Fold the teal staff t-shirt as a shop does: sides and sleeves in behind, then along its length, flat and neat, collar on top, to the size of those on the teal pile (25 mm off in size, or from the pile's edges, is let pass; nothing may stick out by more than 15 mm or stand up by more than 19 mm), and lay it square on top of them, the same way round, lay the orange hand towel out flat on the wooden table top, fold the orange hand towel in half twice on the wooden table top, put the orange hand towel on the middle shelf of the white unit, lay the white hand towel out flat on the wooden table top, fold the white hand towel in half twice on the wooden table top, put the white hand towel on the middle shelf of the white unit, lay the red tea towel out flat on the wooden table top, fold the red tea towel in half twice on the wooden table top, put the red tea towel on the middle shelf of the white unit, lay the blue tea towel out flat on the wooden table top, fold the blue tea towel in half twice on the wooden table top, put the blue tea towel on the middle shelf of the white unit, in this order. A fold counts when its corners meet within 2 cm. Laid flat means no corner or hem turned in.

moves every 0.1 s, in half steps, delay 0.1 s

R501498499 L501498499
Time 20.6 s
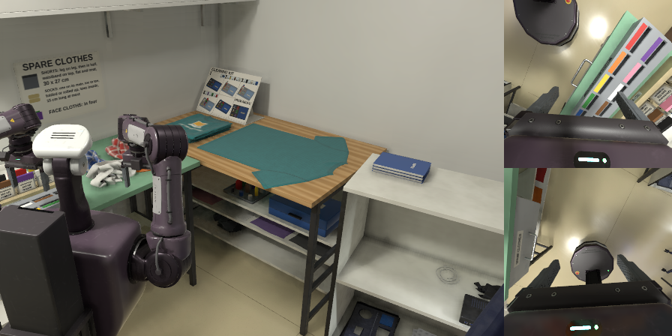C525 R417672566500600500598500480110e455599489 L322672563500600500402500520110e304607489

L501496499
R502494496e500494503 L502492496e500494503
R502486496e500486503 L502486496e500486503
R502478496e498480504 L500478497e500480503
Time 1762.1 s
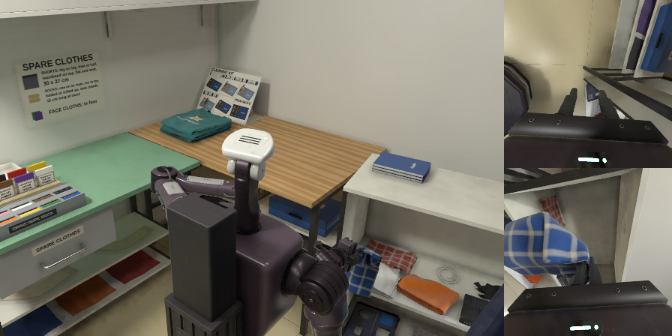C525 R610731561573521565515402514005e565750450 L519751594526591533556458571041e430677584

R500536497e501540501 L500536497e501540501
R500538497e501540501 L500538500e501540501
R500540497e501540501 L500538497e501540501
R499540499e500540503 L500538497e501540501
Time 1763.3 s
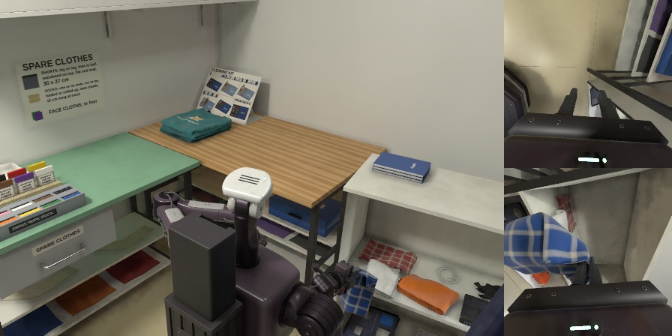C525 R610754561573521565515402514005e565776451 L519774594526591533556458571041e430702584

hold
hold
hold
hold
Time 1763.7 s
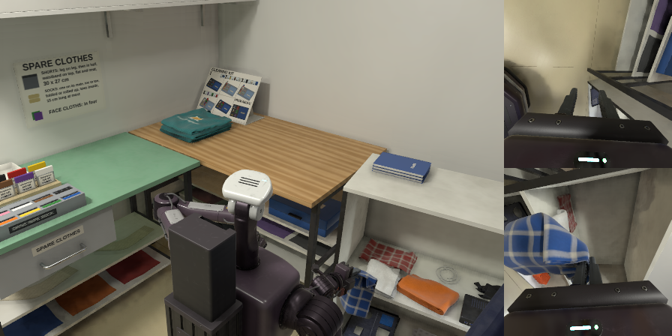C525 R610755561573521565515402514005e565776451 L519775594526591533556458571041e430702584

hold
hold
R504496499500494500500 L489506494499500501500
R508494501501486499500 L477514486497500503500
R513492502501478499500 L466520477496500504500
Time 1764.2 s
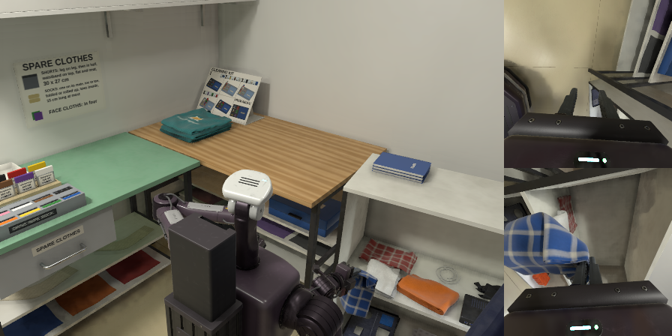C525 R611754561570520568514402514005e568775447 L517776593525591532556459572041e428703584

R514490504501472499500 L456524472494500505500
R514488504501468499500 L451528469494500505500
R513488502501468499500 L449528470494500505500
R513488502501468499500 L449528470494500505500
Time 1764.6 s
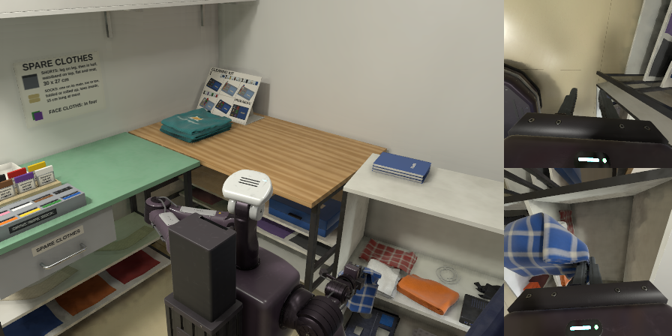C525 R614751563552519584509402516005e580770434 L505783586521594527558465574041e420704579

R514490504501468499500 L451530469493500507500
R515490502501468499500 L452530470491500505500
R515490502500468500500 L451528472493500504500
R514488504500468500500 L449528470494500505500
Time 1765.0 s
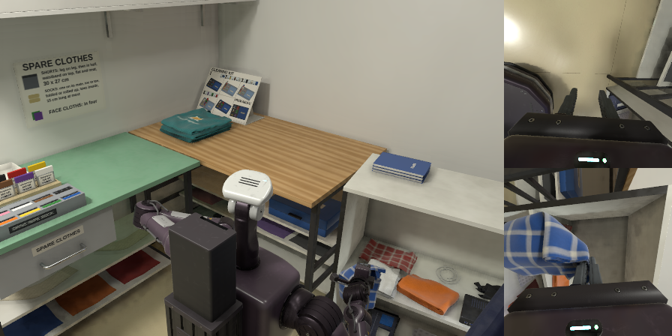C525 R617750564534518592505402517005e590763426 L496789580518596522559471576041e412704572

R514490504501468499500 L451528469494500505500
R515490502501468499500 L452528470493500507500
R515488502500468497500 L451528469493500507500
R515488505499468499500 L449528470494500505500
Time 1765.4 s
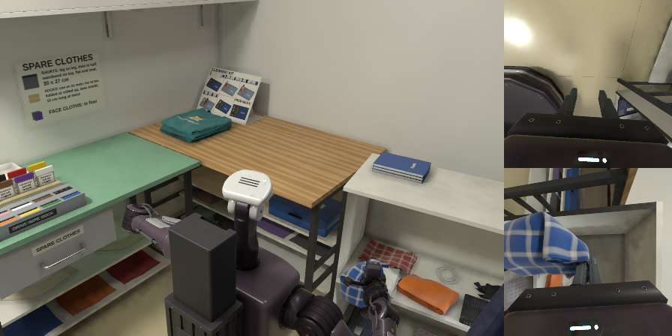C525 R621747565508517598499402517005e599756425 L483796573513598517560479577041e405704565

R515488505500470500500 L449528470494500505500
R515488502501470499500 L451528472493500504500
R515488502501470499500 L452530470493500504500
R514488504501470499500 L451528472494498505500e479492468
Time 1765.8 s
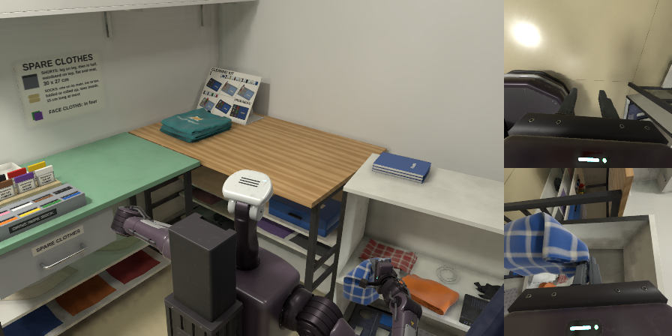C525 R624745566485516598495401516005e606750429 L473803567509599512561485578041e399701557

R514488504500468497500 L449528470493500507500e481496469
R515488502500468497500 L449528470493500507500e486492469
R514488504501470499500 L451528472494500505500
R514490504501470499500 L449528470494500505500
